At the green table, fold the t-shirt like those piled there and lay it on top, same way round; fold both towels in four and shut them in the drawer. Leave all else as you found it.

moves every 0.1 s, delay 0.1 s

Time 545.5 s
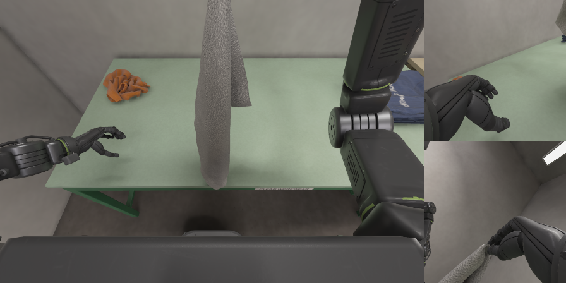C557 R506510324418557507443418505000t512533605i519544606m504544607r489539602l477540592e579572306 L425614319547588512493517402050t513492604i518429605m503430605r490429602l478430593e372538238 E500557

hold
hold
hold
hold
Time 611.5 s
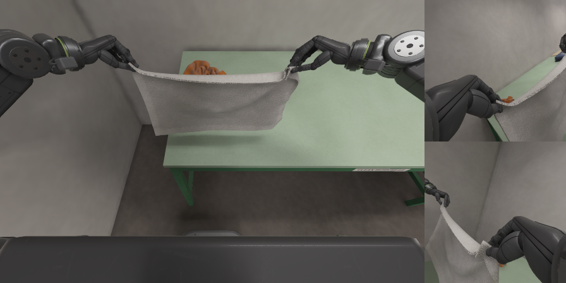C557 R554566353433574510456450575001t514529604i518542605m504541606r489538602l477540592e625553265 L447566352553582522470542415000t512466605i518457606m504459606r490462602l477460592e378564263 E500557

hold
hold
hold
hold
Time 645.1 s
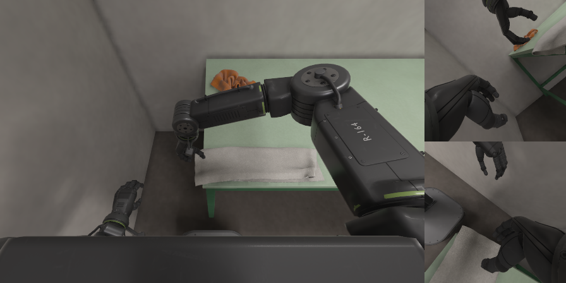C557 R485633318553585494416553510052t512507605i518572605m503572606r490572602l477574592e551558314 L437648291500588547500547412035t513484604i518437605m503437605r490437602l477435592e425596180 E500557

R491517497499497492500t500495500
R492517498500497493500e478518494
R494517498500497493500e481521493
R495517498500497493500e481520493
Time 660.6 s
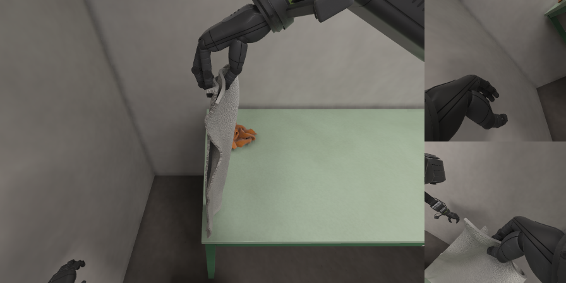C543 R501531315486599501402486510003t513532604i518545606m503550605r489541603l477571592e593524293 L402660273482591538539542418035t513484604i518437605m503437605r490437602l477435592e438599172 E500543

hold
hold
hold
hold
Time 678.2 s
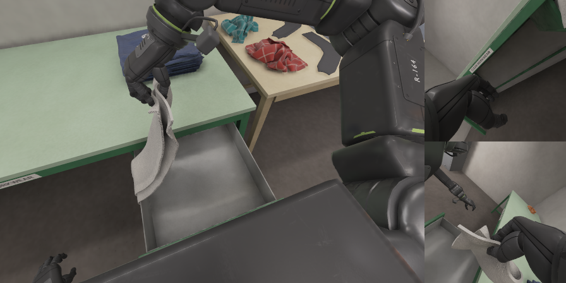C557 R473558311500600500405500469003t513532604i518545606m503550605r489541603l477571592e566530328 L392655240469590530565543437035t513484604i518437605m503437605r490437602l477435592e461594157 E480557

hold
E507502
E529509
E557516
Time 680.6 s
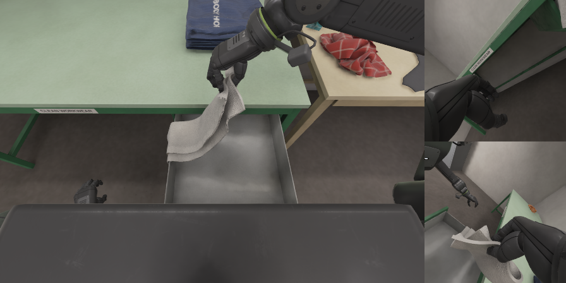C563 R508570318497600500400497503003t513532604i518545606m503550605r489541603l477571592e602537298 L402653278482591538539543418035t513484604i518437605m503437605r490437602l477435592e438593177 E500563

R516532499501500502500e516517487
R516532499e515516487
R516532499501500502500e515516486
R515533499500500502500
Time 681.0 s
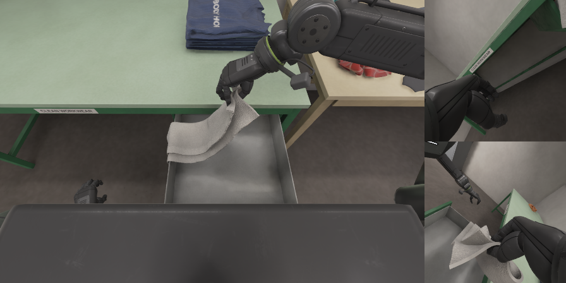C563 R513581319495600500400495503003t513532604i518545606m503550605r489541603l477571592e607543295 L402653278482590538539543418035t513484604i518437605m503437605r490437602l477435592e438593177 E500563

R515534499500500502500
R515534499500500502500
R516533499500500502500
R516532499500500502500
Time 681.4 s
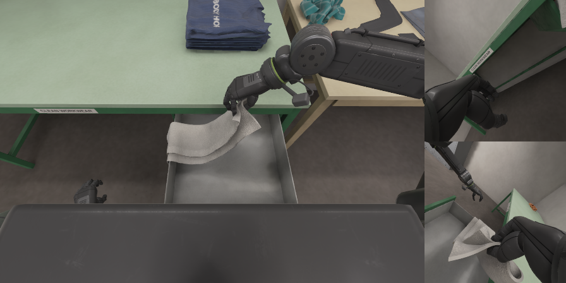C563 R518591319493600500400493503003t513532604i518545606m503550605r489541603l477571592e611548290 L402653278482590538539543418035t513484604i518437605m503437605r490437602l477435592e438593177 E500563

R517530499500500503500
R518528499
R520525499501500502500
R522523499501500502500
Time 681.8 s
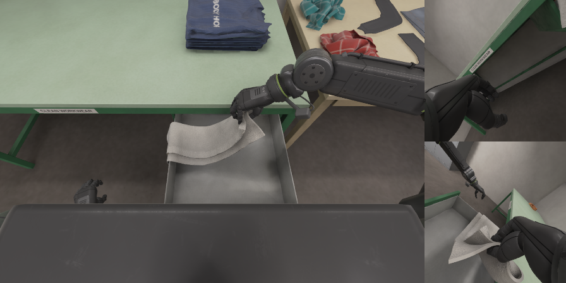C563 R523601319490600500401490503003t513532604i518545606m503550605r489541603l477571592e615553286 L402653278482590538539543418035t513484604i518437605m503437605r490437602l477435592e438593177 E500563

R524521499
R527519499500500502500
R528515499500500502500
R527511499500500502500
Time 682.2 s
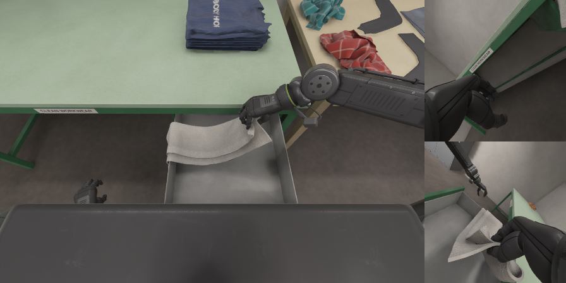C563 R530608319488599501401488503003t513532604i518545606m503550605r489541603l477571592e618556279 L402653278482590538539543418035t513484604i518437605m503437605r490437602l477435592e438593177 E500563

R526506499
R524502499
R523499500
R522497500
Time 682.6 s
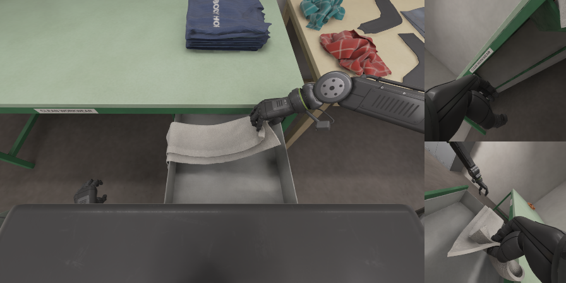C563 R539610319486599501401486503003t513532604i518545606m503550605r489541603l477571592e622556273 L402653278482590538539543418035t513484604i518437605m503437605r490437602l477435592e438593177 E500563

R521494500
R519492499
R513493499
hold
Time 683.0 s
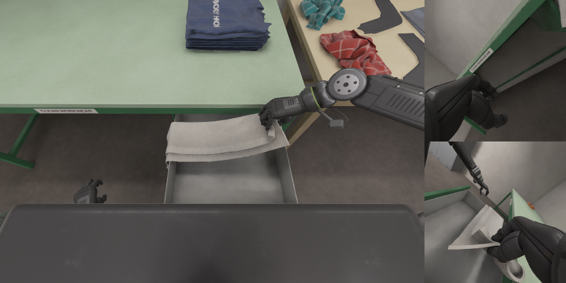C563 R545608319486599501401486503003t513532604i518545606m503550605r489541603l477571592e624555268 L402653278481590538539543418035t513484604i518437605m503437605r490437602l477435592e438593177 E500563

hold
hold
hold
hold
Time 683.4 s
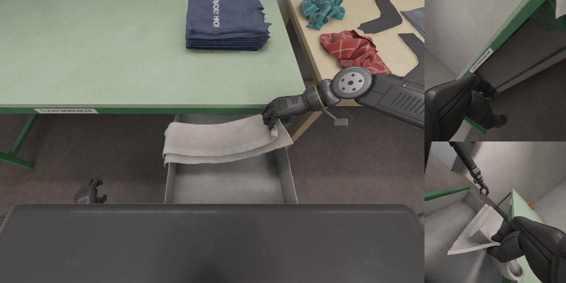C563 R546607319487599501401487503003t513532604i518545606m503550605r489541603l477571592e625555267 L402653278481590538539543418035t513484604i518437605m503437605r490437602l477435592e438593177 E500563

hold
R499499500
hold
hold
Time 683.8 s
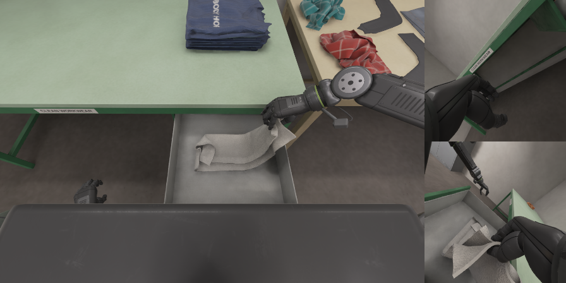C563 R546607319487599501401487503003t513532604i518545606m503550605r489541603l477571592e625555267 L402653278481590538539543418035t513484604i518437605m503437605r490437602l477435592e438593177 E500563

hold
hold
hold
hold
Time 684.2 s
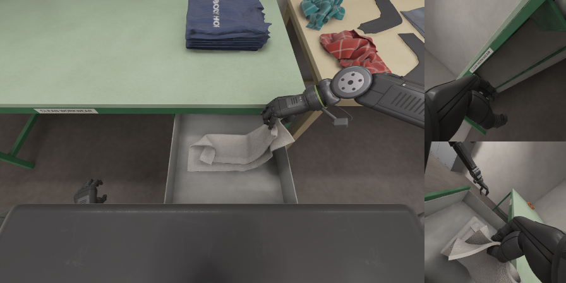C563 R546607319487599501401487503003t513532604i518545606m503550605r489541603l477571592e625555267 L402653278481590538539543418035t513484604i518437605m503437605r490437602l477435592e438593177 E500563

hold
hold
hold
hold
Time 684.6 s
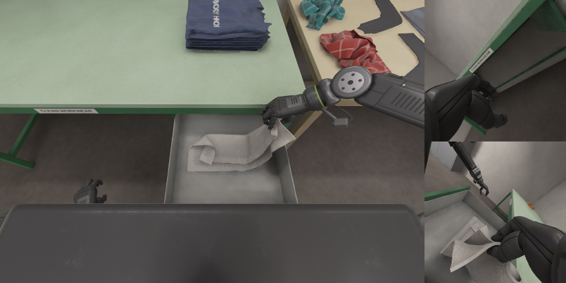C563 R546607319487599501401487503003t513532604i518545606m503550605r489541603l477571592e625555267 L402653278481590538539543418035t513484604i518437605m503437605r490437602l477435592e438593177 E500563

hold
hold
hold
hold
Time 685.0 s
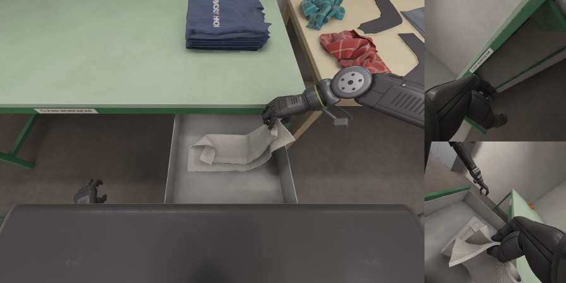C563 R546607319487599501401487503003t513532604i518545606m503550605r489541603l477571592e625555267 L402653278481590538539543418035t513484604i518437605m503437605r490437602l477435592e438593177 E500563

hold
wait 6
R489491499e497494508
R478482499500500499500e494493515
R469475500500500498500
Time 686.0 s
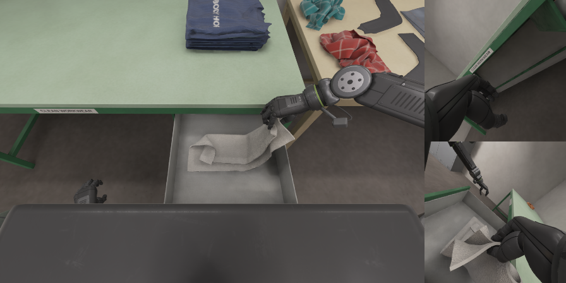C563 R545606319487599501401487503003t513532604i518545606m503550605r489541603l477571592e624554268 L401653278481590538539543418035t513484604i518437605m503437605r490437602l477435592e438593178 E500563

R466472500500500497500
R466471500500500497500
R466471499500500497500
R466471499500500497500
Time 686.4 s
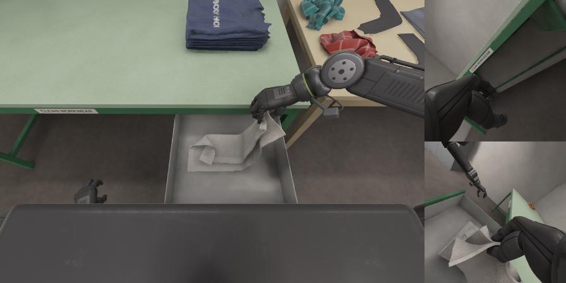C563 R535598319490599500401490503003t513532604i518545606m503550605r489541603l477571592e621552275 L402653278481590538539543418035t513484604i518437605m503437605r490437602l477435592e438593178 E500563

R466471499500500497500
R466470500500500497500
R466470500500500497500
R467470499e477483528
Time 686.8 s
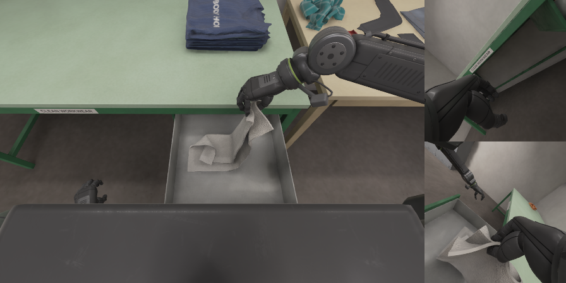C563 R524589319494600500400494503003t513532604i518545606m503550605r489541603l477571592e616549284 L402653278481590538539543418035t513484604i518437605m503437605r490437602l477435592e438593178 E500563

R468470499500500498500e477480526
R468470499
R468470499
R468469499500500499500
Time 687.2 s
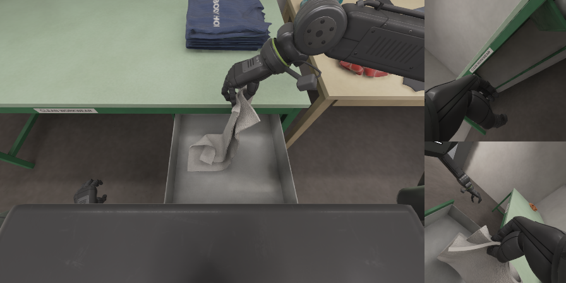C563 R514579319496600500400496503003t513532604i518545606m503550605r489541602l477571592e609543293 L402653278481590538539543418035t513484604i518437605m503437605r490437602l477435592e438592177 E500563

R469469499
R469469499500500498500
R469469499
R470468499
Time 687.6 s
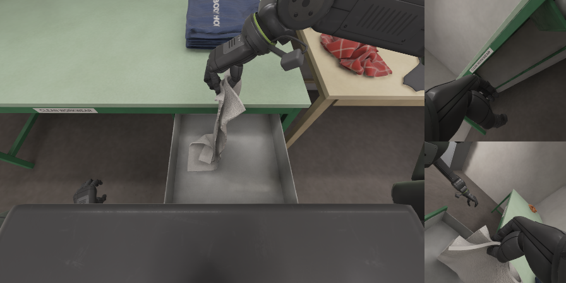C563 R505570319498600500400498503003t513532604i518545606m503550605r489541602l477571592e601537299 L402652278481590538539543418035t513484604i518437605m503437605r490437602l477435592e438592177 E500563

R470468499501500499500
R470468499
R472470498500500499500
R479478498500500499500e479481507
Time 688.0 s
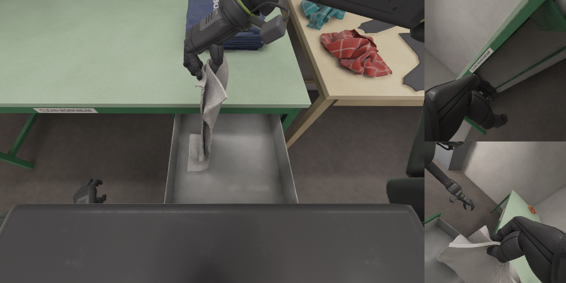C563 R495560319499600500400499503003t513532604i518545606m503550605r489541602l477571592e591531304 L402652278481590538539543418035t513484604i518437605m503437605r490437602l477435592e438592177 E500563

R489487499e488489504
R496494499e496494501
hold
hold
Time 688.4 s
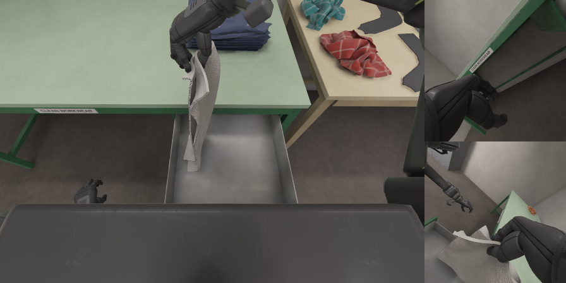C563 R491556319500600500400500503003t513532604i518545606m503550605r489541602l477571592e586527306 L402653278482590538539543418035t513484604i518437605m503437605r490437602l477435592e438593177 E500563

hold
hold
hold
hold
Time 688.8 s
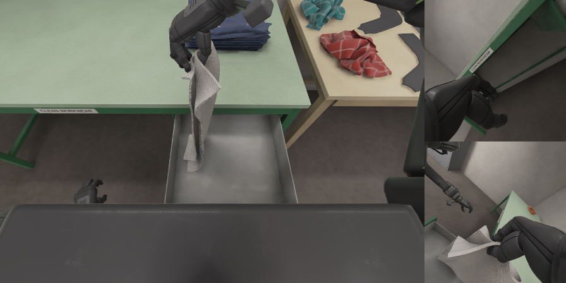C563 R491556319500600500400500503003t513532604i518545606m503550605r489541602l477571592e586527306 L402653278482591538539543418035t513484604i518437605m503437605r490437602l477435592e438593177 E500563

hold
R501499499
hold
hold
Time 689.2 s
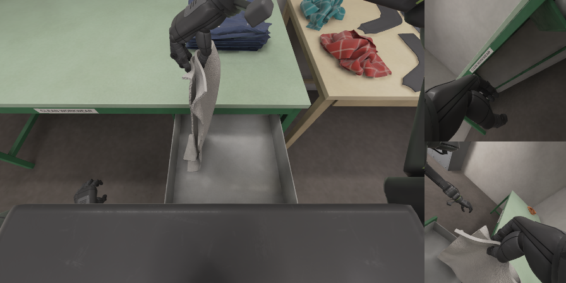C563 R491556319500600500400500503003t513532604i518545606m503550605r489541602l477571592e586527306 L402653278482591538539543418035t513484604i518437605m503437605r490437602l477435592e438593177 E500563

hold
hold
hold
hold
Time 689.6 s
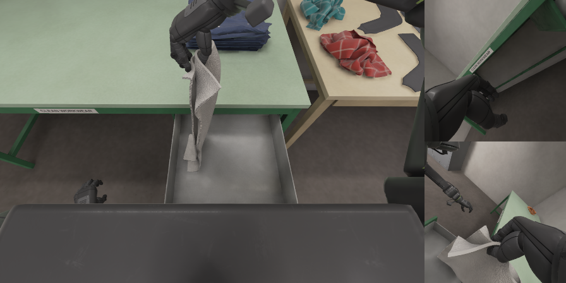C563 R491556319500600500400500503003t513532604i518545606m503550605r489541602l477571592e586527306 L402653278482591538539543418035t513484604i518437605m503437605r490437602l477435592e438593177 E500563

hold
hold
hold
hold
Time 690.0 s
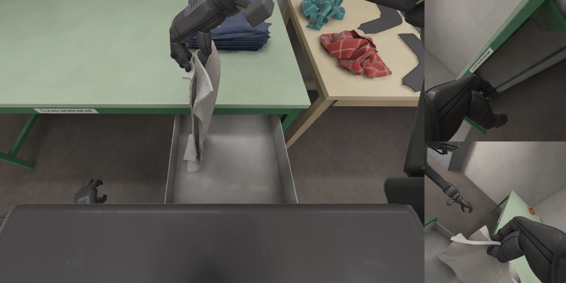C563 R491556319500600500400500503003t513532604i518545606m503550605r489541602l477571592e586527306 L402653278482591538539543418035t513484604i518437605m503437605r490437602l477435592e438593177 E500563

hold
hold
hold
hold
